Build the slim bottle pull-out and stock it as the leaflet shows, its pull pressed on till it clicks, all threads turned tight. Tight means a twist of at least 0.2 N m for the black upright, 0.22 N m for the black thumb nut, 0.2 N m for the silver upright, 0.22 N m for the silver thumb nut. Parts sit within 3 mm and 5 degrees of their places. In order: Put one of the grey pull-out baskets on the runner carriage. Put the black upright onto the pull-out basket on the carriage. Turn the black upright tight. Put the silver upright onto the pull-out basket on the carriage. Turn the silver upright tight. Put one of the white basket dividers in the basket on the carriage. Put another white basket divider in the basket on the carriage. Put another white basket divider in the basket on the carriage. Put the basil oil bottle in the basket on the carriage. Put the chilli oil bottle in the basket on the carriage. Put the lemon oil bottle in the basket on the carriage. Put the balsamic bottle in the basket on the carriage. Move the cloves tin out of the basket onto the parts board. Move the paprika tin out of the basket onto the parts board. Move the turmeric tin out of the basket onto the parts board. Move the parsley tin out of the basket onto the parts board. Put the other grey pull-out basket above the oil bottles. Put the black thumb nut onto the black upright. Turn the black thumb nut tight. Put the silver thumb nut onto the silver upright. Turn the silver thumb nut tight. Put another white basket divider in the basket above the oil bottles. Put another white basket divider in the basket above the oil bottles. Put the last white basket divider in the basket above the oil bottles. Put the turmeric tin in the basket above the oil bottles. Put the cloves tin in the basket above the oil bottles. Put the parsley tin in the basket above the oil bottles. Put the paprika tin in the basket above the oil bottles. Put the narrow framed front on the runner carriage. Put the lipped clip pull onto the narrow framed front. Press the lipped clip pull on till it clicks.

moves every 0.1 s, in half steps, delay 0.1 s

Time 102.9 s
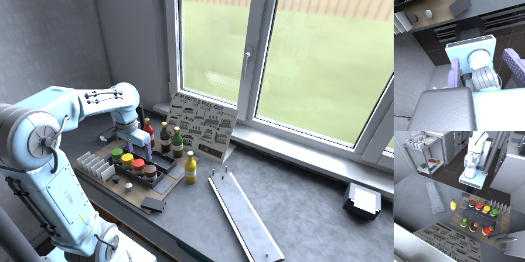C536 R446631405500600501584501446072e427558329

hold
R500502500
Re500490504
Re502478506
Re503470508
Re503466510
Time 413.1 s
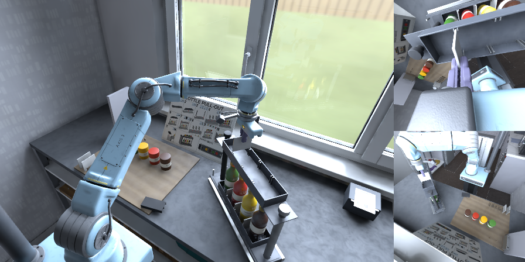C536 R544631421500600500532500405003e463584413

R500514500
hold
R500504500
hold
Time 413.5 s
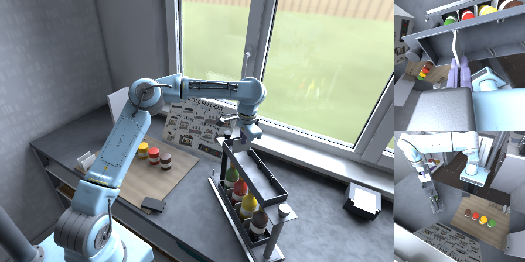C536 R544633421500600500532500405003e463584413

hold
R500514500
R500530500
R500534502e497518516
R500526500e497516514
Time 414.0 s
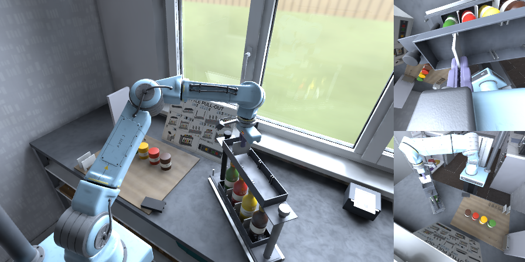C536 R544637421500600500532500405003e463586414

R500514500
hold
hold
R500500500500500500510
R500500500500500500508
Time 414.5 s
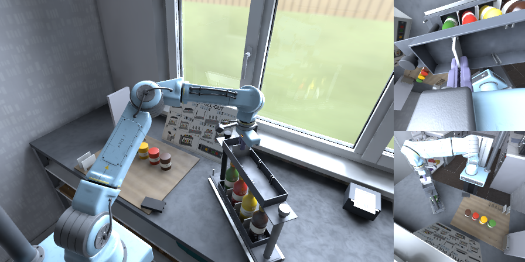C536 R544640421500600500532500405003e463588416

hold
hold
R500492502
R500476504
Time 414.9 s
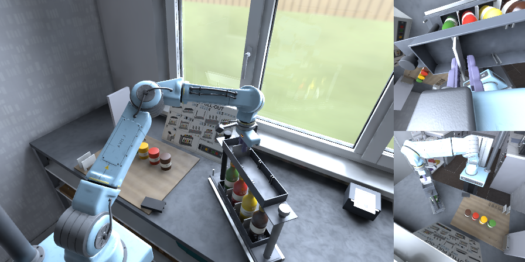C536 R544640421500600500532500405014e463588416

R489454507500498500500
R473434510
R444452518500494500500e448468494
R412496527500490500500e415478513
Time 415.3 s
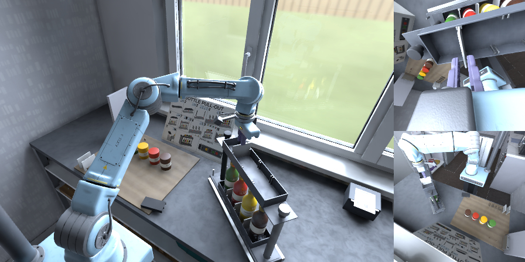C536 R541631423500600500533500405014e460583413

R389532533498488500500e392488523
R387544531498488500500e390494521
R387546529500488502500e394498516
R389546531500488502500e397504512
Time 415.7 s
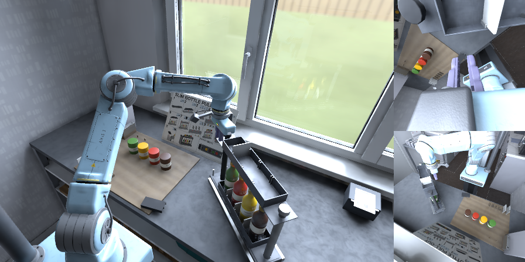C536 R519634429500600500541500409014e439580417

R389546533498486500500e397508506
R389546533498488500500e400512502
R387546531500488500500e400516500
R389544531500488500500e404520496
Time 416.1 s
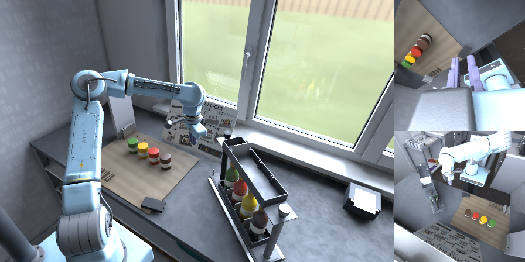C536 R494644436500600500549500413014e416581419

R387546531500488502500e404522490
R387546533500488502500e409526487
R389546533500488500500e409530485
R391544531500488500500e411532481
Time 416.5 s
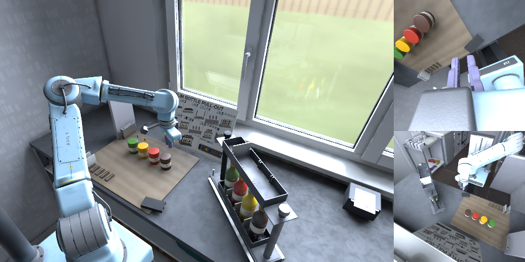C536 R469655443500600500557500418014e394586417

R389544531500486500500e415536479
R389546531500488500500e420538475
R389546531500488500500e424540474
R391544533500488500500e430542472
